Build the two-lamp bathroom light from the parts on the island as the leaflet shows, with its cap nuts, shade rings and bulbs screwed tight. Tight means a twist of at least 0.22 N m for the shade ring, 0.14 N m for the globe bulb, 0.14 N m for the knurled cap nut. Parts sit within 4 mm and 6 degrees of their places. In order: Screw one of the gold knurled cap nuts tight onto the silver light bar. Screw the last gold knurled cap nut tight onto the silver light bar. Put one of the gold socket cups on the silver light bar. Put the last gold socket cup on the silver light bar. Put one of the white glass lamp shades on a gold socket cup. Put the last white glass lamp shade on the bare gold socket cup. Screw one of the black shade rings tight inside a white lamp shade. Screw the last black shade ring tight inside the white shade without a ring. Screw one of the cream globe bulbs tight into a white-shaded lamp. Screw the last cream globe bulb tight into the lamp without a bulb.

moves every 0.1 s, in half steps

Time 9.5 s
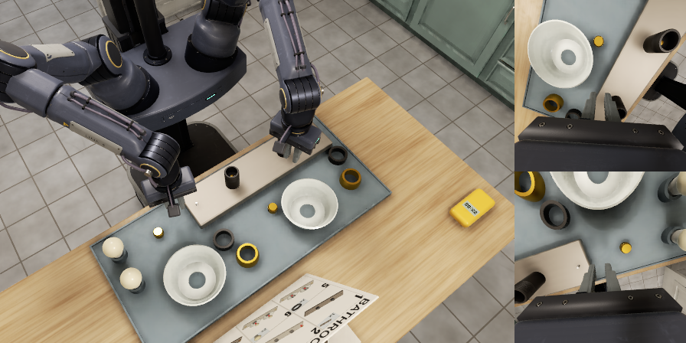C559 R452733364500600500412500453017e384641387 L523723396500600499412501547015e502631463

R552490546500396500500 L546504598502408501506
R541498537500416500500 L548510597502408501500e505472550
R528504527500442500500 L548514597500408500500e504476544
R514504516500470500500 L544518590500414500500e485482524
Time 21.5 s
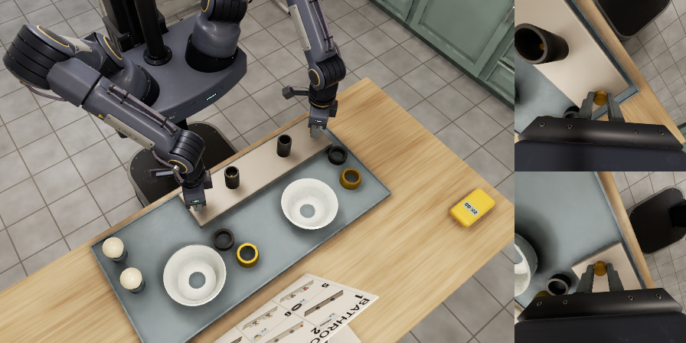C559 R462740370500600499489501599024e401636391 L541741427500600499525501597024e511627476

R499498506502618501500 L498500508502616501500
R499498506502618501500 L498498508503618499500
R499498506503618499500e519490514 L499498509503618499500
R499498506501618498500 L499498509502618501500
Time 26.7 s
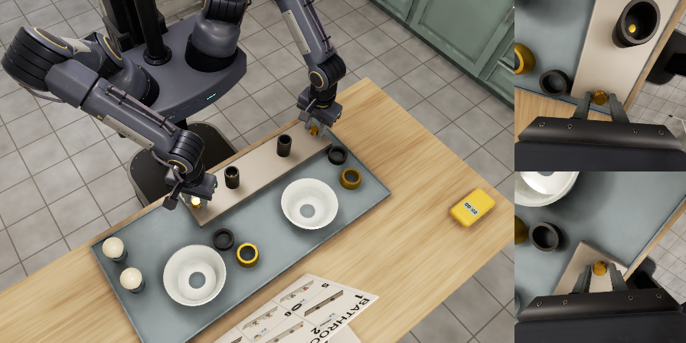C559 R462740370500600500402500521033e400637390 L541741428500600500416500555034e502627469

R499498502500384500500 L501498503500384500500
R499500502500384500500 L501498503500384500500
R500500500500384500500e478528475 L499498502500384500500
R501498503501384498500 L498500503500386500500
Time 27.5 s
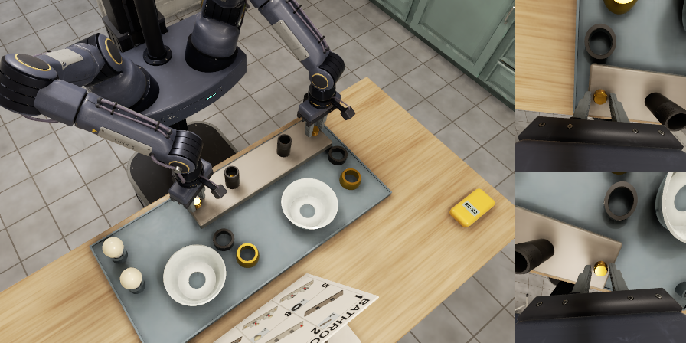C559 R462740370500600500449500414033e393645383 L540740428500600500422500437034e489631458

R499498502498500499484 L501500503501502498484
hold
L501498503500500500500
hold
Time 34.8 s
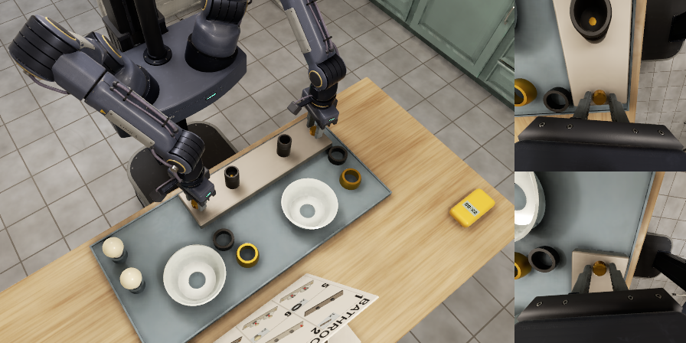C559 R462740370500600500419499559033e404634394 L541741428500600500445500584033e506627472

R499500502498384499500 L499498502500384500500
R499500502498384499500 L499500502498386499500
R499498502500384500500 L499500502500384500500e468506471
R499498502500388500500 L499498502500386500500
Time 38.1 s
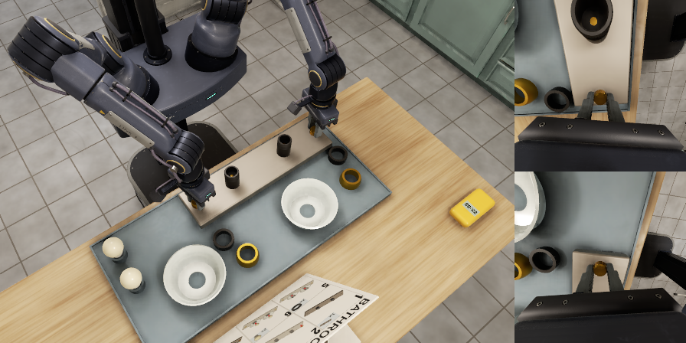C559 R462741370500600500434500575024e404634393 L541741427500600499465501594023e506627472

R498500503500616500500 L498500503502618501500
R498500503500614500500 L498500503502614501500
R498500503500616500500 L497500505500616500500
R498500503502614501500 L497500505500614500500
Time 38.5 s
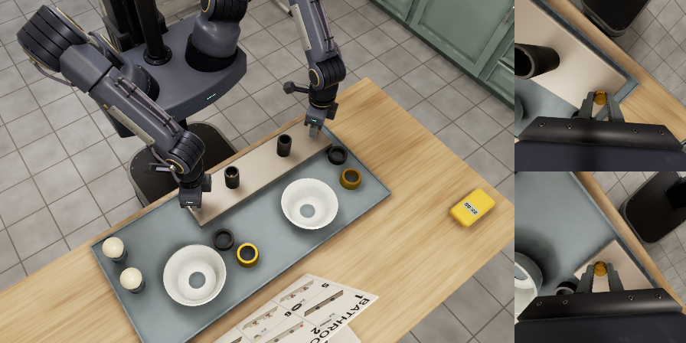C559 R462741370500600500511500599024e408631397 L541741427500600499546500589023e513627477

R498500503502616501500 L497500505502616501500
R497500505500614500500 L497500505502614501500
R497500505500614500500 L497500505502614501500
R497500505502616501500 L497500505500616500500
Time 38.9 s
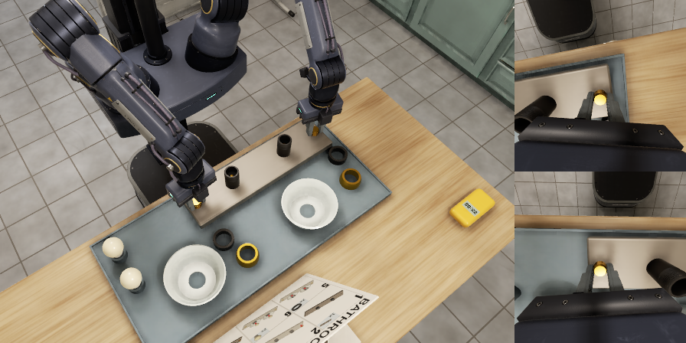C559 R462741370500600500581500559024e413629402 L541741427500600500597500526023e519629481

R499500506502614501500 L499500506500614500500
R499500506502616501500 L499500506501616498500
R499500506500616500500 L499500506501616498500
R499500506500616500500 L499500506503616499500
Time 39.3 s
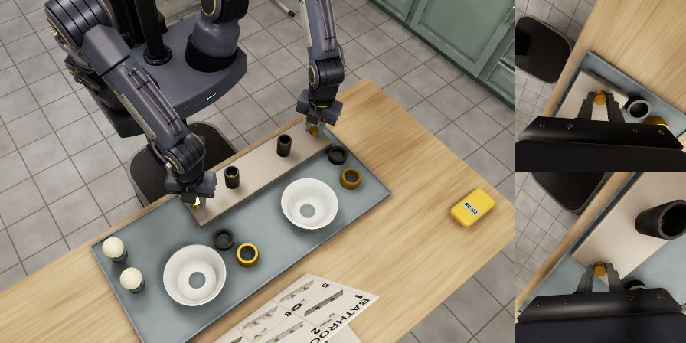C559 R462741370500600499598500479024e419627407 L541741427500600500584500446023e524631485

R499500506501614498500 L500500504502614501500
R499500506501614498500 L500500504500614500500
R500500504503616499500 L500500504500616500500
R500500504502616501500 L500500504500616500500
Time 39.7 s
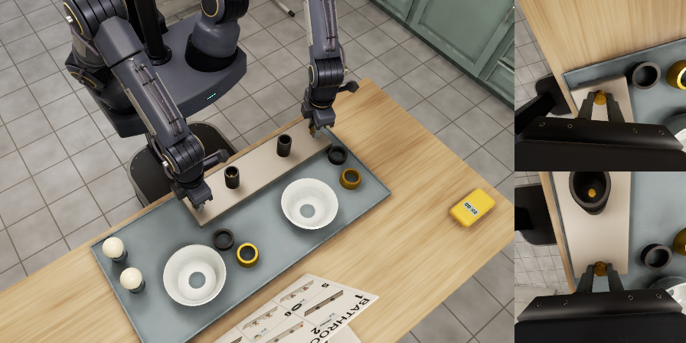C559 R461741370500600500550500413024e425627413 L541741427500600500516500401023e529634489

R500500504500614500500 L500500504500614500500
R500500504500614500500 L500500504501614498500
R500500504500612500500 L500500504500614500500
R500500504500614500500e537510525 L500500504500614500500
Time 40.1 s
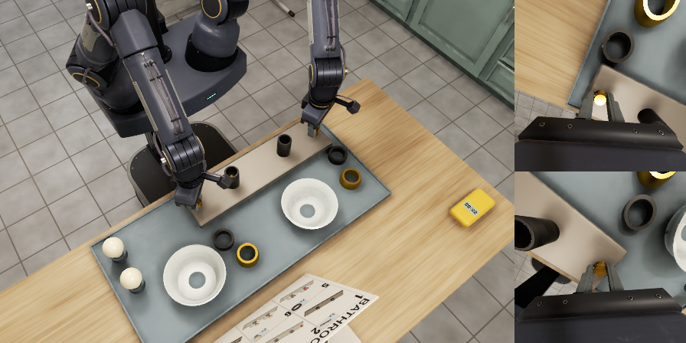C559 R461741370500600500470500405024e433627419 L541741427500600500438500422023e534637492

R500500504500614500500 L500500504500612500500
R500500504500606500514e551520536 L500500504500606500514
R501500503500570500509 L500500504500570500510
L500500504500526500500
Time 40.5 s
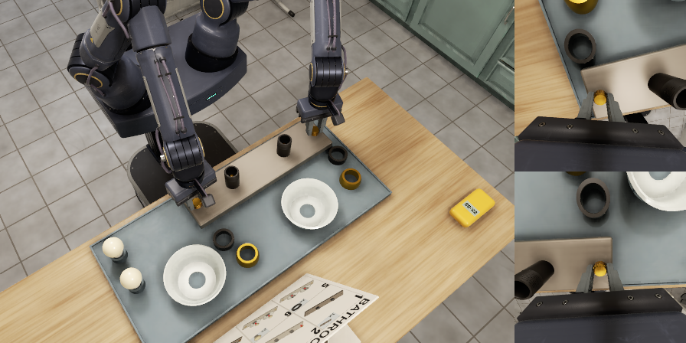C559 R462741370500600500420500440024e441630425 L541741427500600499404500472023e538641494

hold
L499500502500500500500
hold
hold
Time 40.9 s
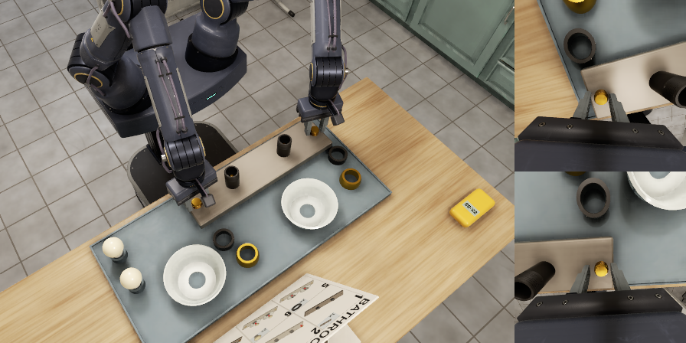C559 R462741370500600500421500439033e441630426 L541741428500600500404500472033e538641494

hold
R497498501500496500500 L497498501500496500500
R497498501500476500500 L497498501500474500500
R497498501500450500500 L499498502500448500500
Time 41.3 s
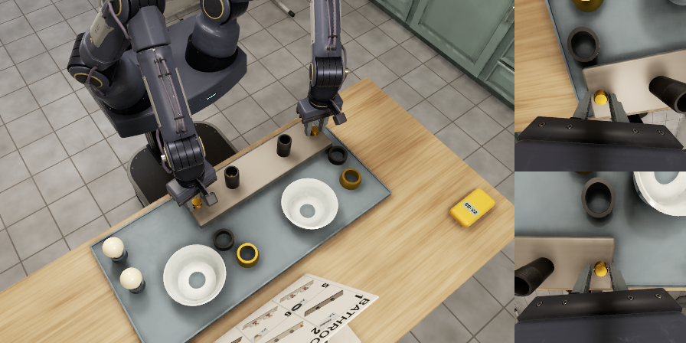C559 R462741370500600500428500430033e440630425 L541741428500600500408500461033e538640494

R497500501500420500500 L499498502500420500500
R497500501500398500500 L497496501500398500500
R499498502500388500500 L497496501500388500500
R499498502500384500500 L497498501500384500500
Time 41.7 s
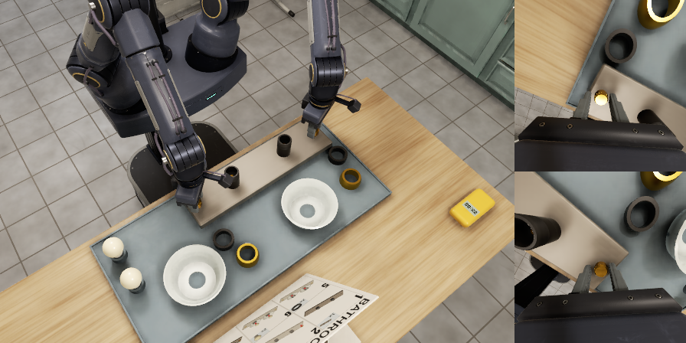C559 R462741370500600500493500400033e434628420 L541741428500600500458500409033e534637492

R499498502500384500500 L497500501500384500500
R497498501500384500500 L499498502500384500500
R497498501501386498500 L499498502500386500500
R499498502502386501500 L497498501502386501500
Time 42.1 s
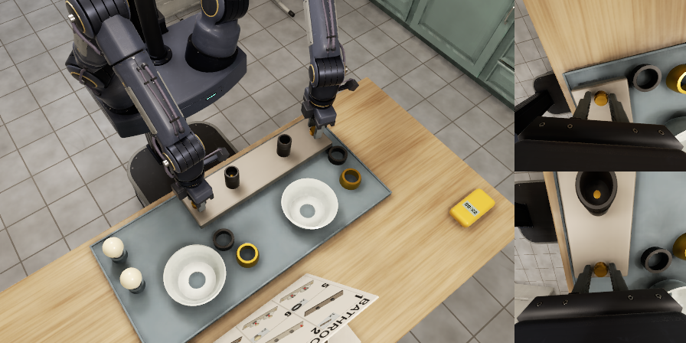C559 R462741370500600500570500429033e426627413 L541741428500600500540500408033e529634489

R499498502500388500500 L497498501502386501500
R499500502500388500500 L500498500500386500500
R497500501500386500500 L499498502500386500500
R497498501500386500500 L498500503500388500500
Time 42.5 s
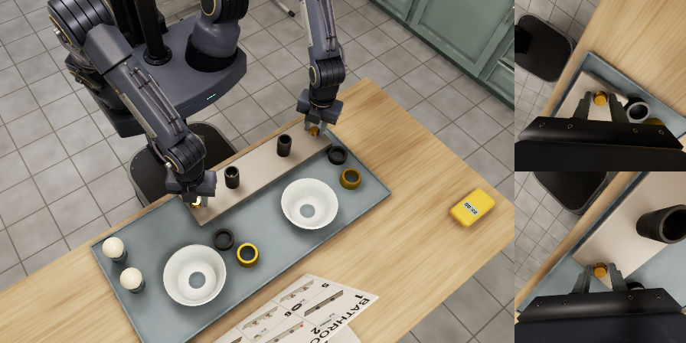C559 R462741370500600500600500503033e420627408 L541741428499600500594501467033e524631485

R499498502500384500500 L499500502500386500500
R499498502500386500500 L497498501500386500500
R499500502500384500500 L497498501500384500500
R497500501500386500500 L499498502500384500500
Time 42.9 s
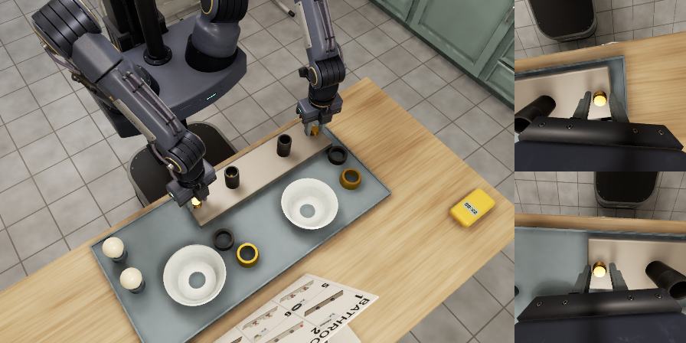C559 R462741370500600500565500576033e414629403 L541741428500600500588500547033e519629481

R499500502500384500500 L499500502500384500500
R499498502500384500500 L499498502500384500500
R499498502500386500500 L499498502500386500500
R499498502500386500500 L499498502500386500500
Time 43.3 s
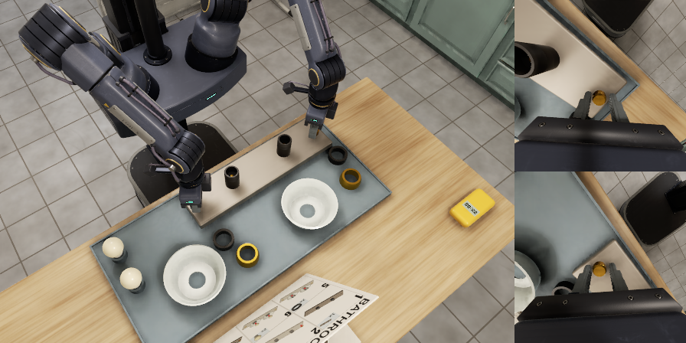C559 R462741370500600500486500599033e409631398 L541741428500600500523500597033e513628477

R499500502500386500500 L499500502500386500500
R499500502500386500500 L499500502500386500500
R499498502500386500500 L499498502500386500500
R499498502500388500500 L499498502500386500500
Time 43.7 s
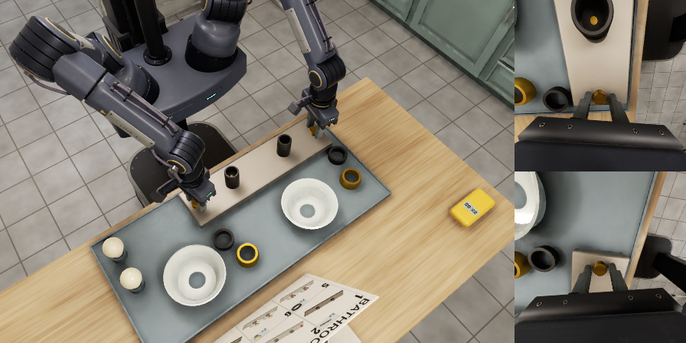C559 R462741370500600500418500557033e404634394 L541741428500600500444500583033e506627472

R499498502500384500500 L499498502500384500500
R499500502500384500500 L499498502500386500500e472504473
R499500502500384500500 L499500502500384500500
R499500502500390500500 L499500502500388500500
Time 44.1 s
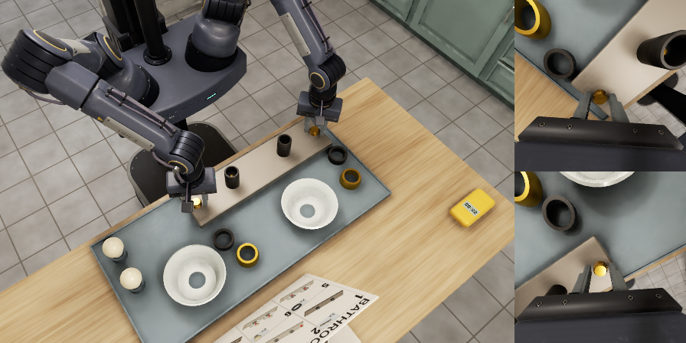C559 R462741370500600500401500487033e400637389 L541741428500600500403500524033e499628466

R499498502500408500500 L499500502498408499500
R499498502501428498500 L499498502498430499500
R499498502501462498500 L499498502500464500500
R499498502498486499500
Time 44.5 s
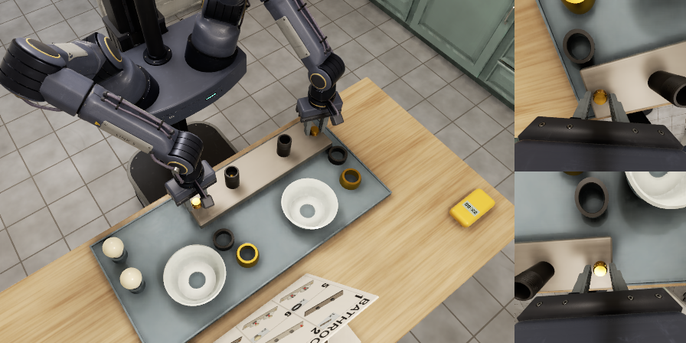C559 R461741370500600500420500439033e397640387 L541741428500600500404500472033e494629462

L499500502500498500500
R501498503500500500484 L501500503500500500484
hold
L499498502
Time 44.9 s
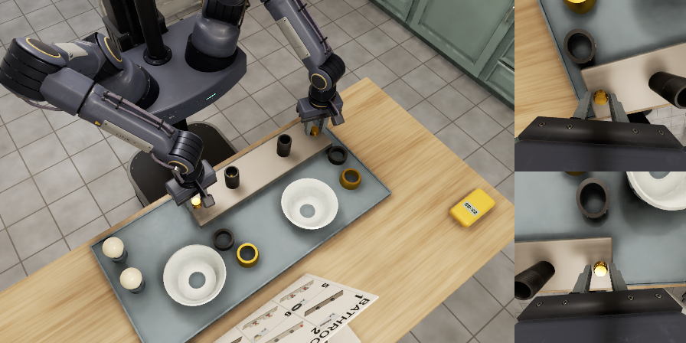C559 R462741370500600500421500439025e398640387 L541741428500600500404500472027e494629462

hold
hold
hold
L499498502500500500492
R501498503500500500490
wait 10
R501500503500530500500 L499498502500530500500
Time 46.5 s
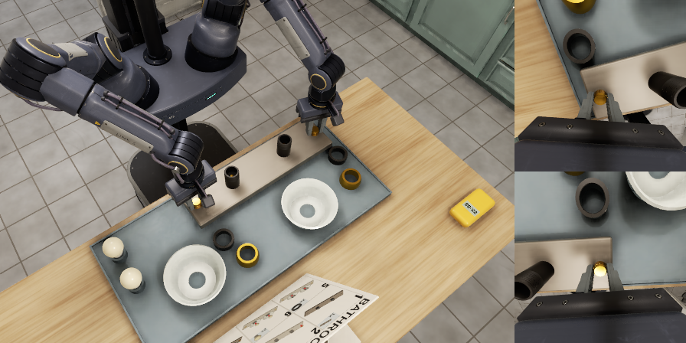C559 R462741370500600500420500440024e398640387 L541741428500600500404500474023e494629462

R501500503500564500500 L499498502500562500500
R501500503500592500500 L497498501500590500500
R501500503500608500500 L497500501500608500500
R501500503500612500500 L497500501500614500500
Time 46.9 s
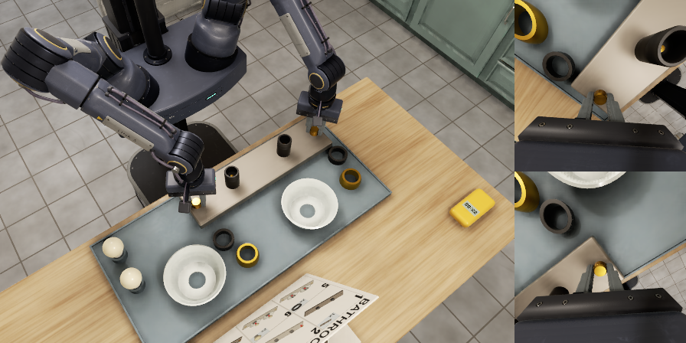C559 R462741370500600500400500504024e400637390 L541741428500600500408500540023e499628466

R498500503500616500500 L497500501499618502500
R498500503500616500500 L496500502499616502500
R498500503500616500500 L496500502499616502500
R498500503500614500500 L496498502500614500500
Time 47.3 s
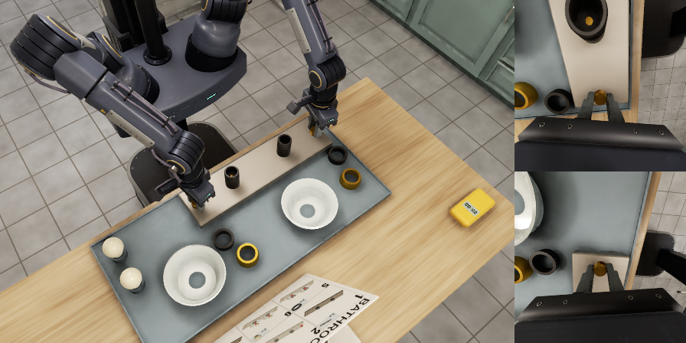C559 R462741370500600500435500576024e405633394 L541741427500600500467500594023e507627472

R498500503500614500500 L496498502500614500500
R498500503500618500500 L496500502500618500500
R498500503500614500500 L496500502501616503500
R498500503500614500500 L495498504502616501500
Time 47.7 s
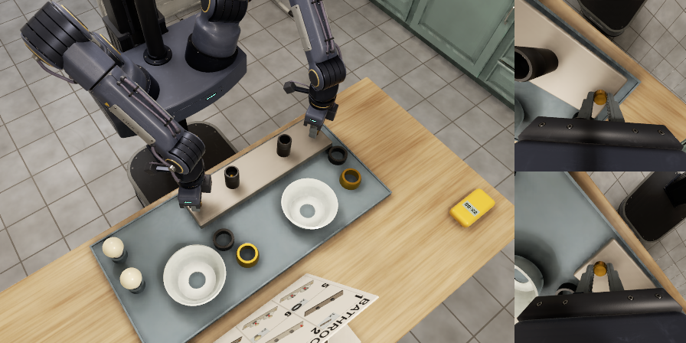C559 R462741370500600500513500599024e409631399 L541741427500600500548500588023e514628477

R498500503500614500500 L495498504500614500500
R498500503500616500500 L495498504500616500500
R498500503500616500500 L495498504502616501500
R497500505500614500500 L497498505502616501500
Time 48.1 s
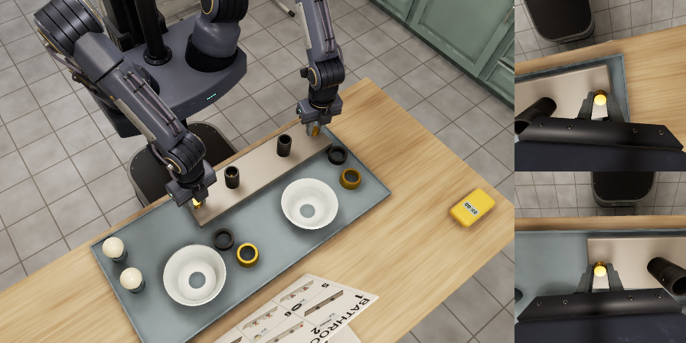C559 R462741370500600500583500556024e415628403 L541741427500600500597500523023e520629481

R499500506500614500500 L497498505502616501500
R499500506502614501500 L497498505500616500500
R499500506503614499500 L497498505500614500500
R500500504501616498500 L497498505500616500500
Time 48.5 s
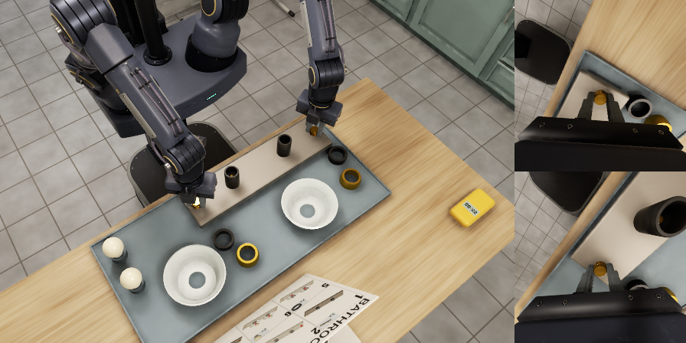C559 R462741370500600500597500477024e420627408 L541741427500600500583500444023e525632485

R500500504500614500500 L498498503500614500500
R500500504500616500500 L498498503500618500500
R500500504500612500500 L498498503501612498500
R500500504500598500500 L500498504501598498500
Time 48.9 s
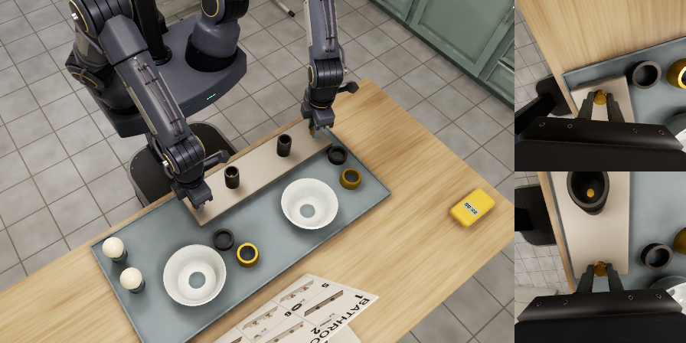C559 R461741370500600500550500413024e427627414 L541741427500600500515500401023e530634489

R500500504500584500500 L498498503500584500500
R500500504500566500500 L499498502500564500500
R500500504500554500500 L499498502500554500500
R496500502500548500500 L499498502500550500500
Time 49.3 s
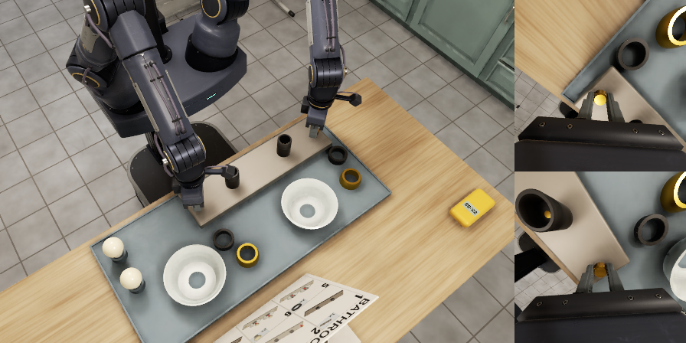C559 R462741370500600500507500400024e432627418 L541741427500600500471500404023e533636490

R496500502500546500500 L499498502500548500500
R497500505500546500500 L498498503500546500500
R497500505502546501500 L499498502500546500500
R497500505502546501500 L499498502500548500500
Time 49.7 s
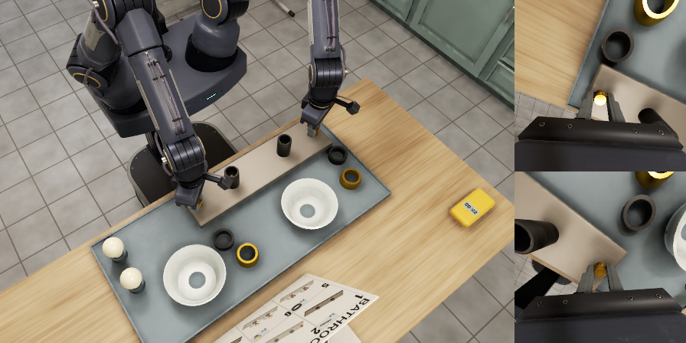C559 R462741370500600499474499403023e435628421 L541741427500600500441500419025e534638492

R497500505500544500500e511506505 L499500502500544500500
R497500505501528498500 L498500503500528500500
R498500503503512499500
L499500502500502500500
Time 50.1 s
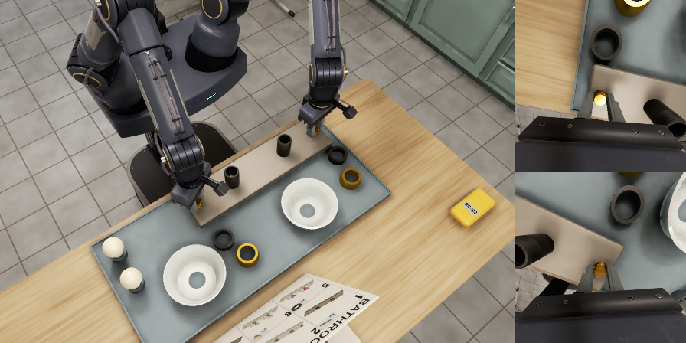C559 R462741370500600500458500409023e436628422 L541741427500600500429500430024e536639492

hold
R498500503500500500514
R498500503500500500509
hold
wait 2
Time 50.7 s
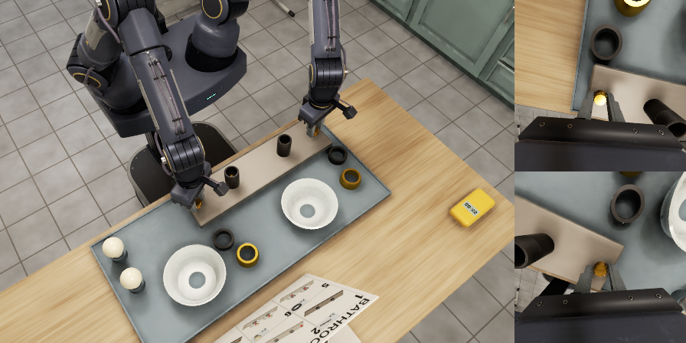C559 R462741370500600500458500409032e436628422 L541741427500600500429500430024e536639492

hold
R499496502 L499500502500504500500
R499484502 L499500502500520500500
R500468500499500497500 L499498502500540500500
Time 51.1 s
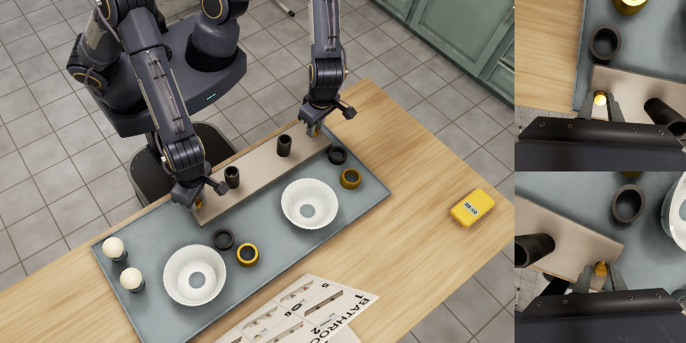C559 R462740370500600500458500409032e436628422 L541741427500600500425500434024e536639493

R509454489497494482500 L499498502500550500500
R522444479492490463540 L499498502498548499500
R535434462488484443500 L499498502498532499500
R544424454483482431500
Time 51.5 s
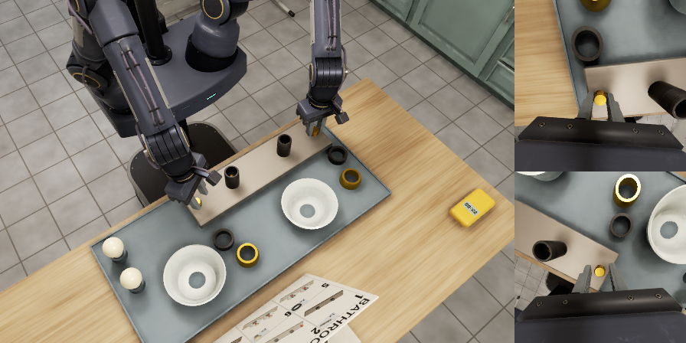C559 R466729366524597496465505406032e421622420 L541741427500600499409500459024e537640494

R546422448481482428500
R545424450479484431500
R537434455478486440500
R531448465481490454500
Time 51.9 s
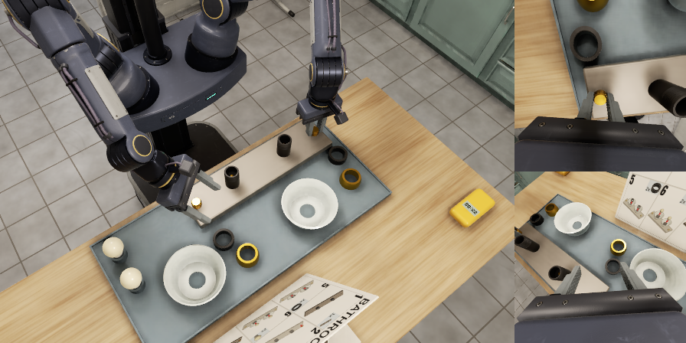C559 R476714356566574489479504402072e399622411 L541741428500600499408500460023e538640494

R526462469485494463500
R520474475488496469500
R511486486493496481500
hold
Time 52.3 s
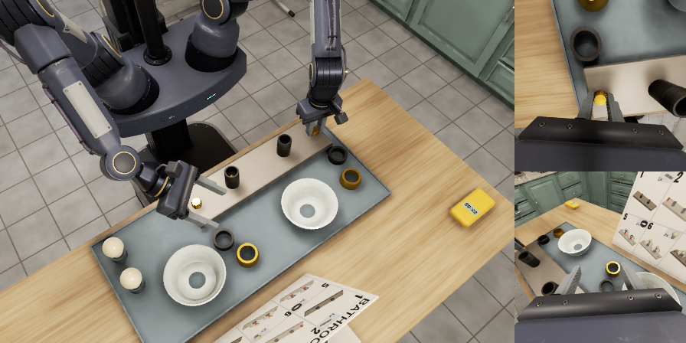C559 R480709350581558486483500401072e394625405 L541741428500600499408500460023e538640494

hold
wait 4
R497500501
hold
hold
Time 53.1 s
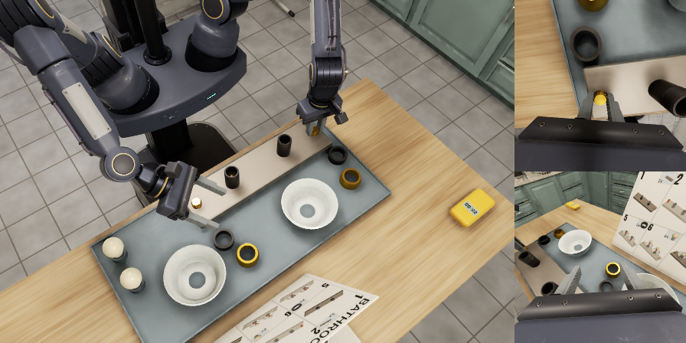C559 R480709350581557487484500401072e394625405 L541741428500600499408500460023e538640494

hold
L499498502501500498515
L499498502501500498510
hold
L497500501500502500500
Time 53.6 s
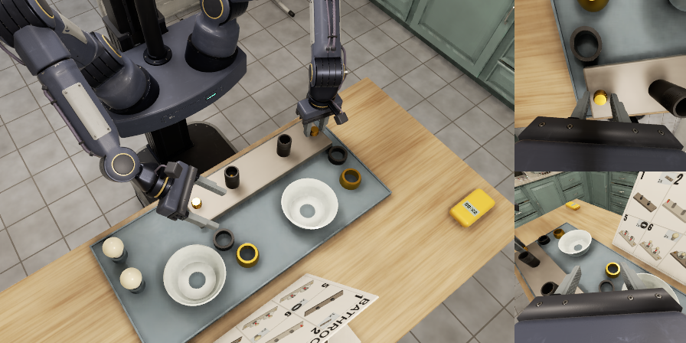C559 R480709350581557487484500401072e394625405 L541741428500600500408500460038e537640494

hold
L499498502
hold
hold
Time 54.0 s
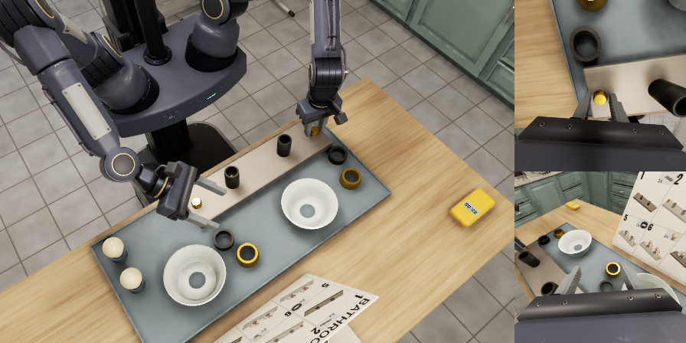C559 R480709350581557487484500401072e394625405 L541741428500600500408500461033e537640494

L499500502500480500500
L499500502500444500500
L497498501500414500500
L499498502500394500500
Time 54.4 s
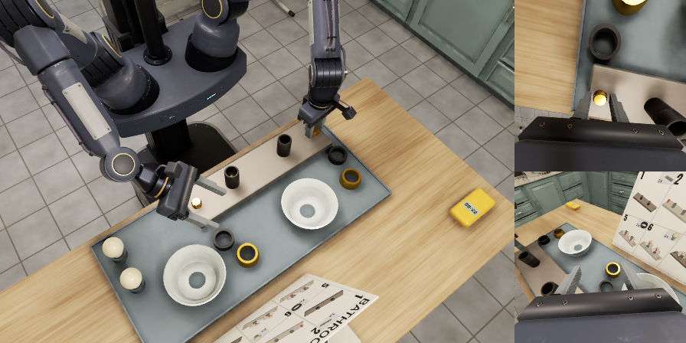C559 R480709350581557487484500401072e394625405 L540741427500600500434500425033e536639492

L499498502500386500500
L499498502500386500500
L499498502500384500500
L499498502500384500500
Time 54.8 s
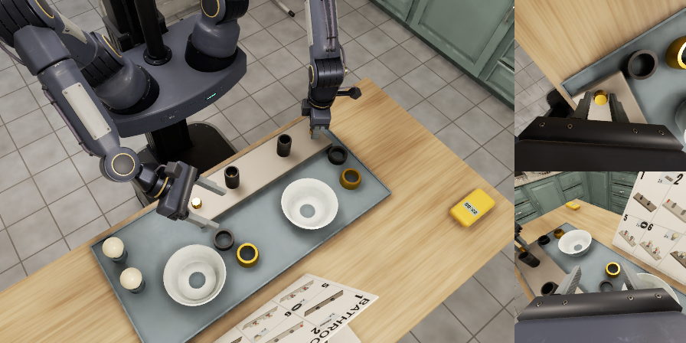C559 R480709350581557487484500401072e394625405 L541741428500600500511500401033e531635489

L499498502500390500500
L499498502500400500500
L499498502500426500500
L499498502500462500500
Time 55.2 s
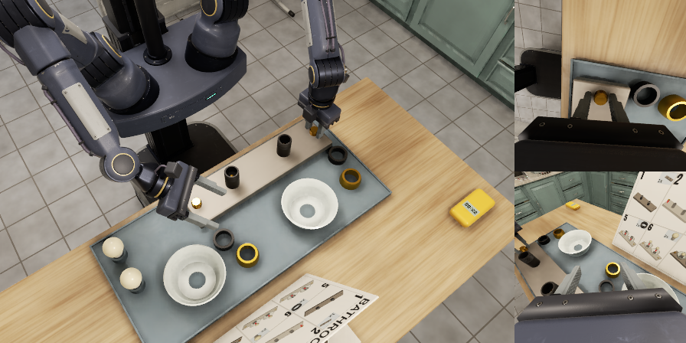C559 R480709350581557487484500401072e394625405 L541741428500600500568500426033e527633487

hold
R499498502
L499500502500502500484
hold
hold
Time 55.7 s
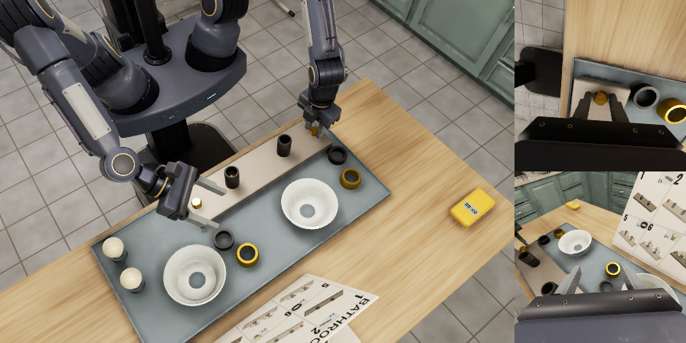C559 R480709350581557487484500401072e394625405 L541741428500600500568500427033e527633487

L499498502
hold
hold
hold
hold
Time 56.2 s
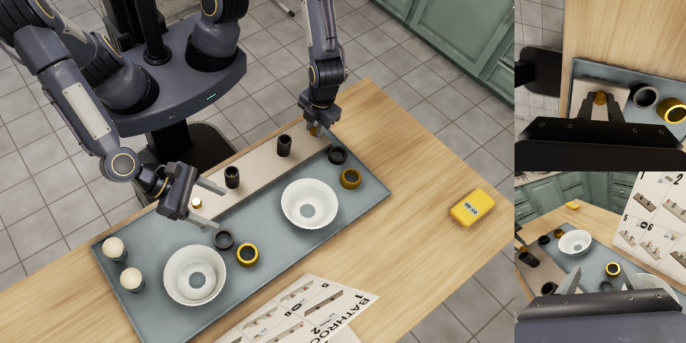C559 R480709350581557487484500401072e394625405 L541741427500600500568500427024e527633487

L498498503500544500490
L498498503501590498500
R499498502 L496500502500612500500
L496500502500612500500
